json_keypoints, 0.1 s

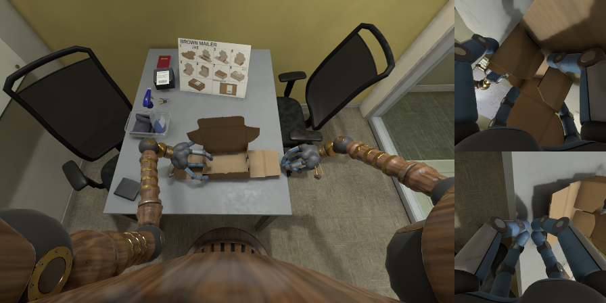R 541 -296 30, -2 70 -71, 69 52 50, 12, tips 0 -15 179, 15 0 179, 0 16 179, -15 0 179. L 536 117 59, 2 -83 -56, -2 56 -83, 74, tips 0 51 179, 82 2 180, 0 -43 179, -92 0 174. Base. Head 1 62. Camera 98 -2 1005, 47 1 -88, 2 -100 0
{"right": {"points": [543.8, -380.9, 115.5, 530.3, -304.7, 22.4, 552.2, -288.2, 38.1], "thumb": [0.0, -15.4, 179.0], "index": [15.4, 0.3, 178.7], "middle": [-0.1, 15.9, 179.0], "ring": [-15.3, 0.2, 179.2]}, "left": {"points": [533.1, 217.0, 125.5, 535.3, 143.7, 19.4, 537.0, 91.1, 97.8], "thumb": [0.0, 51.4, 178.6], "index": [81.6, 1.9, 179.8], "middle": [0.1, -42.6, 178.9], "ring": [-91.8, 0.4, 173.7]}, "base": [0.0, 0.0, 0.000], "head": [0.018, 1.084]}

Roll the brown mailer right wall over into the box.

{"right": {"points": [544.4, -360.0, 119.9, 522.1, -290.4, 20.6, 561.3, -260.8, 48.7], "thumb": [0.0, -29.8, 179.0], "index": [29.7, 0.3, 178.7], "middle": [-0.1, 30.2, 179.0], "ring": [-30.1, 0.2, 179.2]}, "left": {"points": [532.7, 218.1, 120.2, 534.8, 148.7, 7.1, 536.6, 86.7, 102.1], "thumb": [0.0, 70.6, 181.4], "index": [74.4, 0.7, 180.0], "middle": [0.1, -42.7, 178.8], "ring": [-87.8, -0.4, 173.8]}, "base": [0.0, 0.1, 0.000], "head": [0.019, 1.084]}
